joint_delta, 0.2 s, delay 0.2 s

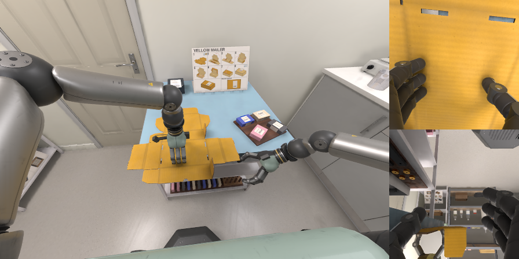R joints 91 85 -118 115 -39 30 -61, 385 -264 -23, 2 75 -66, -100 -3 -6, 79, tips 0 -50 145, 23 47 147, 0 47 147, -23 48 147. L joints 107 13 -114 101 -67 13 -2, 485 28 20, -1 0 -100, 100 1 -1, 79, tips 0 49 145, 23 -48 147, 0 -48 147, -23 -47 147. Torso joints 684. Base. Head -6 47. Camera 131 -11 551, 68 -7 -73, -10 -99 0

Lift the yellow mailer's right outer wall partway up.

R548507568572432484599499t500500500i500500500m500501501r500500500 L490500493503508484503505t500502501i500498501m500498500r500500501 T499 B500500500
